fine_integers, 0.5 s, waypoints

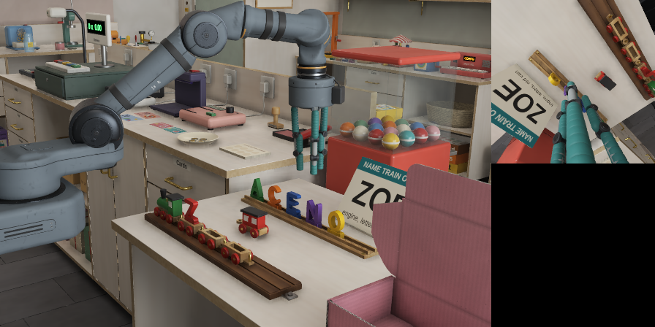R 646 -170 181, 1 -3 -100, -100 -1 -1, 37. Base. Camera -259 -1178 572, 56 78 -28, 81 -58 1
64591,-17007,18067,22233,-21976,531,3712,0,0,0

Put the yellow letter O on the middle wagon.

69355,-20592,11438,22200,-21981,842,3714,0,2,0
